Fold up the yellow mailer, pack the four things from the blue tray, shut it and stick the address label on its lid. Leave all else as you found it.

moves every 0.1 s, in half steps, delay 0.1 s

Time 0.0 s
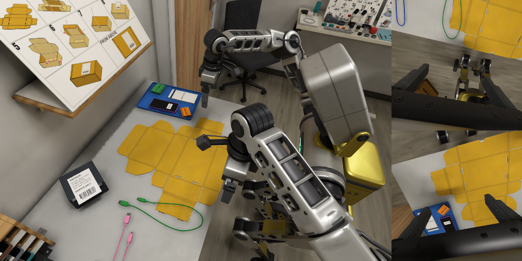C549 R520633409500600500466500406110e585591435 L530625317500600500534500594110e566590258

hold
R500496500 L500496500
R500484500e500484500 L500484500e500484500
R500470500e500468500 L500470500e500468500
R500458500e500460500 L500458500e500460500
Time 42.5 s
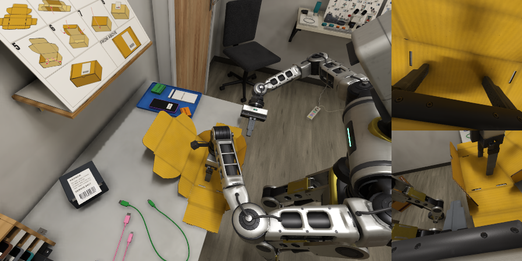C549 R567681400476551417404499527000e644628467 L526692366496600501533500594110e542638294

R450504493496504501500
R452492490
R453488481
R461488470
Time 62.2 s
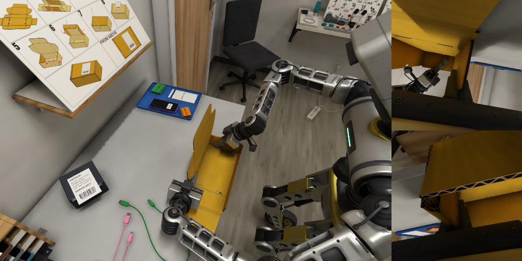C549 R532688394446582520465500406009e596625444 L508680351530535589406496534002e553653266

R499538498
R499546498499502498509
R499552498
R497544497
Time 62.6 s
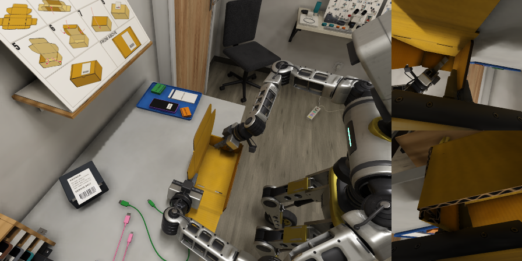C549 R533689394447582519465500406010e596626444 L508680351530535589406496533002e553653266

R497542499
hold
hold
R496538500503502503490 L503512503501502502528
hold
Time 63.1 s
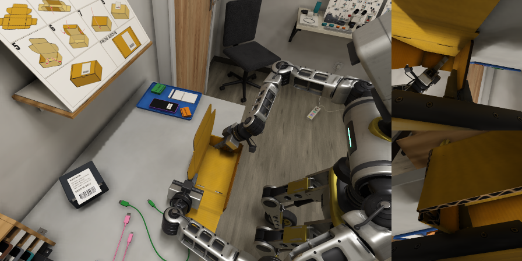C549 R533690394448583519465499406010e596626444 L508680351530535589406496533002e553654266

hold
hold
R496536500 L492504484499498498500
R496530500 L483510453496494495500
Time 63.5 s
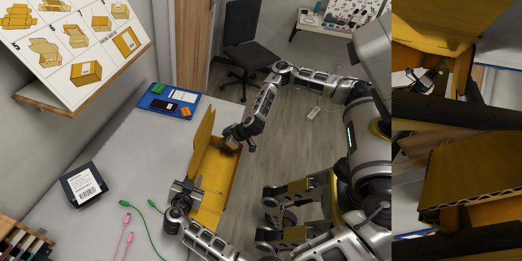C549 R533690394448583519465499406009e596626444 L509681351530535589406495534030e554654266

R496524500 L479514437494492496500
R496520500 L480512441494494496500
R496514500 L496508455495496498500
R495508498 L517504466494498500500
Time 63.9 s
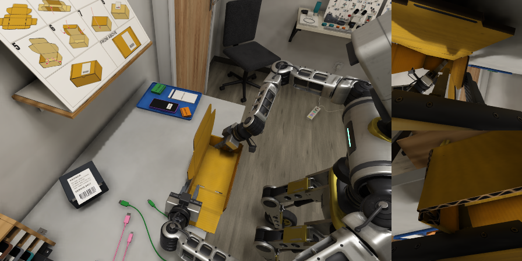C549 R533690394448583519465500406009e596626444 L506683340527537589405499530030e555653261

R496506500 L534502477494500500500
L543502490
R499506503 L550502507
L551502522
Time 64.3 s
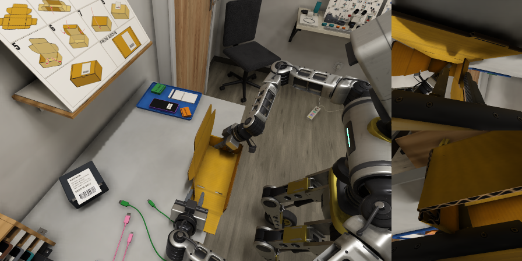C549 R532690393447583519466500406009e596626444 L512683334526540588404500529031e560652252

L540500534500498500500
L529502545504494499500
L514502550506488498500
L500502553508484497500
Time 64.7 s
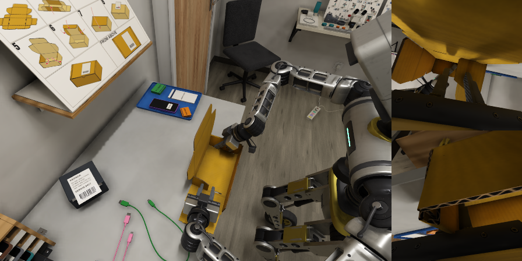C549 R532690394447583520465500406009e596626443 L521683341524539589404500526030e564653248

L484500555508482499500
L468502552506484500500
L471500513502492499500
L490496448496506500500
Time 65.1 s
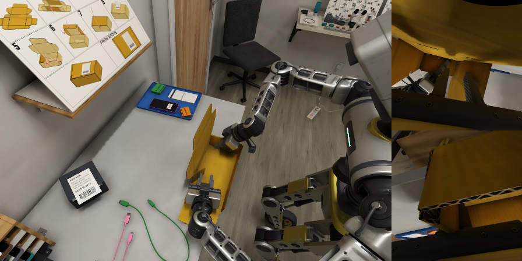C549 R532690394448583520464500407009e596626443 L518683353513535593401500514030e563657253

R498506501501498504500 L503494399494516502500
L510496383492518503500
R498508501 L513500391490516502500
L513500403490512502500
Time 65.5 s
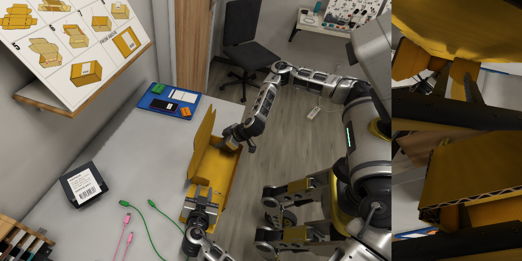C549 R532689394447583520465500406009e596626443 L518682335520539590403500522030e566652245

L525502425492510501500
L545502447492510501500
L555504469494508502500
L553504483496504501500
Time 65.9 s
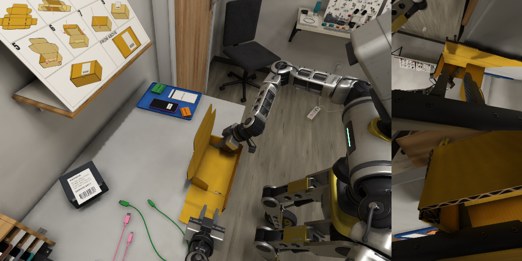C549 R532690394447583520465500406009e596626443 L524682318527545585405500530030e571645236

L541504506498502501500
L526504535498502501500
L511504547
L495502538499502498500
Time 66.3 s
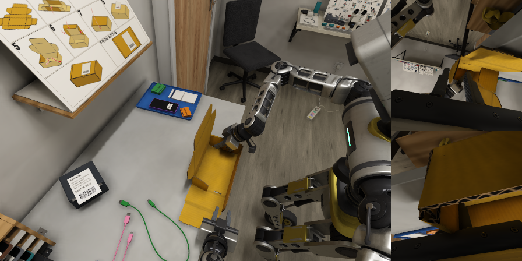C549 R532689394447583520465500406009e596626443 L533683320528547584405500532030e574642232

L476502528499504498500
L456502525500506500500
L450500531
L456500544
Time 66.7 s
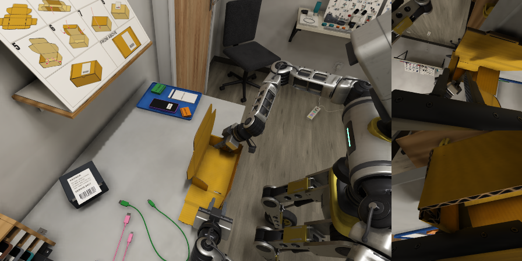C549 R532690394447583520464500407009e596626443 L529683327531547583406500535031e569647239

L473500553
L492500558500500500500
L513500559500502500500
L531502555500504500500
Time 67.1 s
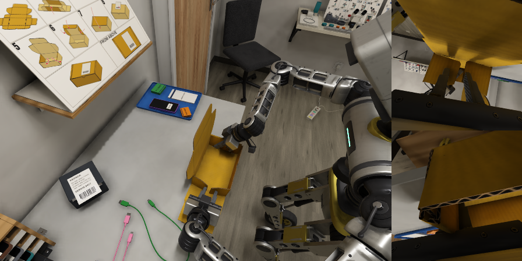C549 R532690394447583520464500407009e596626443 L523683338532547582407500536030e562652249

L545502541500506500500
L551502524500508500500
L541500502
L516498481498500501500
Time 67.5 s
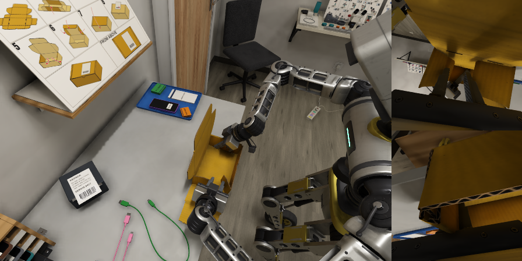C549 R532689393447583519465499406009e596626444 L532683347536547581408500540030e562654251

L492494454497496503500
L474494424495492504500
L468496401490492512500e523450440
L469500388484494527500
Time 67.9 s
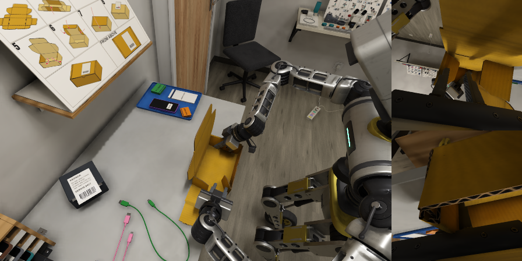C549 R532689394447583519465500406009e596626443 L531682337532550581407499537030e566649243

L478500410486498526500
L490502457492500514500
L497502492
hold
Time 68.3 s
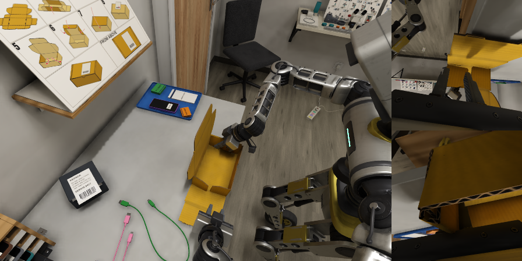C549 R532689394447583520465500406009e596626444 L527682319521561576407488535030e571639233

hold
hold
hold
L498502501
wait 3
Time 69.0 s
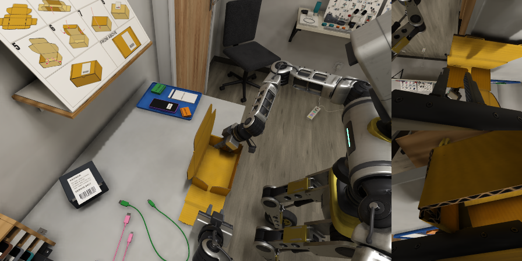C549 R532689394447583520465500406009e596626443 L527683319521561576407488536030e571639233

L498510449497498510520
L498522401494498517500
L500532389495498517500
L501540404500500513500
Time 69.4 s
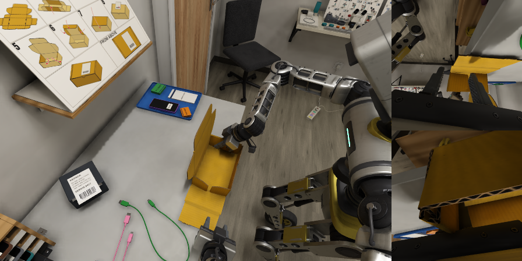C549 R532689394447582520465500406009e596626444 L527686305515565575408481535050e576633228

L501546440503500508500
L501548474501500504500
L504548499
L504544511
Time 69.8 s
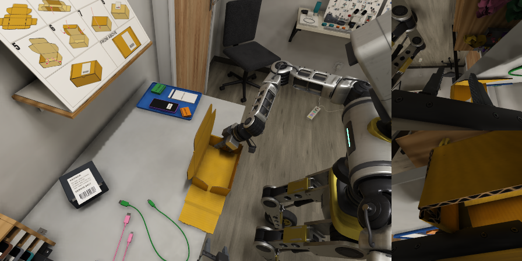C549 R532689394447583520465500406009e596626444 L527696294511565575409476534050e580629224

L510528528
L515508539
L513484536
L508464527498500501500
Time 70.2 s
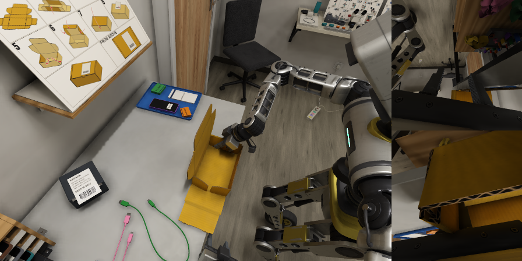C549 R532689394447583520465500406009e596626444 L530700301512565575409476535050e579634226

L505442524495502504500
L505424532492506507500
L498418535490516514500
L490422538491528521500
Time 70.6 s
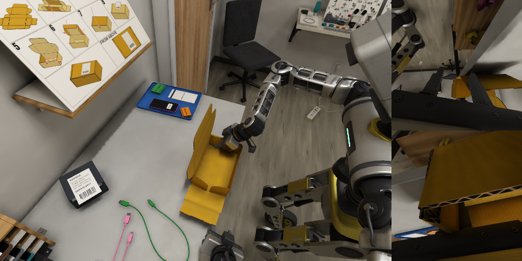C549 R532689394447583520464500407009e596626444 L531686306511569572412474539050e579628224

L484432544493540528500
L485444550497546531500
L483456557499550532500
L482466562502552533500e441538560
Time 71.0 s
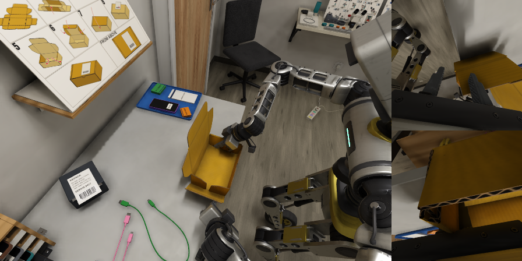C549 R532690394448583520464500407009e596626444 L528672316516575564435459564050e572633230

L485476563502554533500
L487486562504554533500
L488500560505552532500
L490510553507550536500
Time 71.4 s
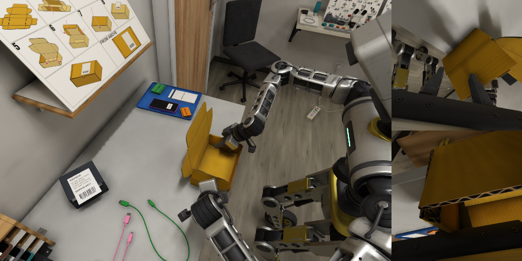C549 R532690394448583520464500407009e596626443 L525667330522579558478446581050e560641244

L490518548508548538500
L491524546509546535500
L492532543513532523500
L490538538516516513500
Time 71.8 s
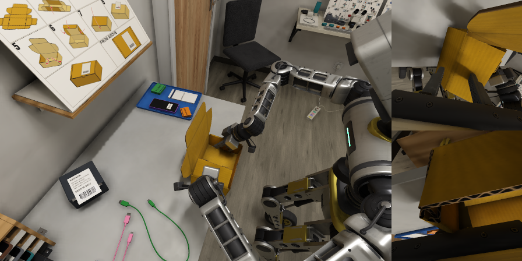C549 R532690394448583520464500407009e596626443 L523671341521580555523441577050e554645254

L489540528497506520500
L487542517475498531500
L486538514467494542500
L484536510467490549500
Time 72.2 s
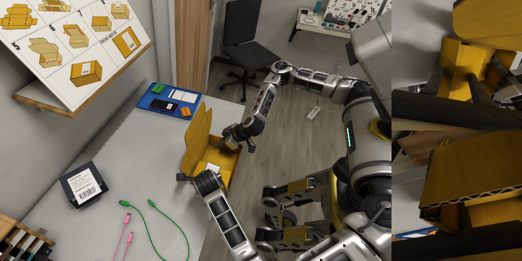C549 R532690394448583520464500407009e596626443 L521679346508587548536452580051e553647259

L482534509469486554500
L480530509471484555500
L480526509478484557500
L479522508486484554500
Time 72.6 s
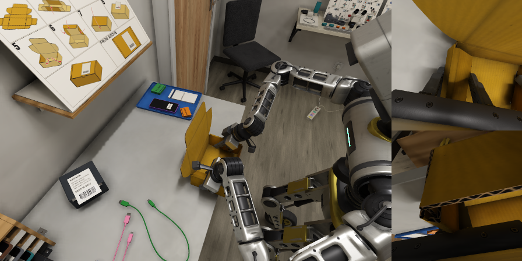C549 R532689394448583520464500407009e596626443 L517686348467591527540488591051e551648263

L486512503493490532500
L494502500498496511500
hold
hold
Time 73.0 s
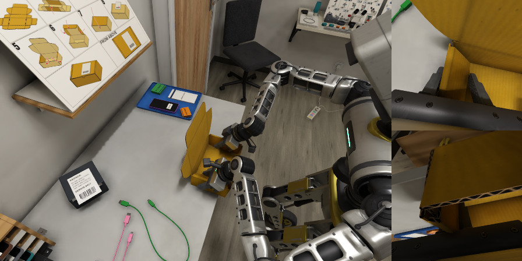C549 R532689394447583520465500406009e596626443 L515688349448583520536499593051e551651267

L486498484501502502460
L477494472501504504460
L482494481501504504460
L495498498
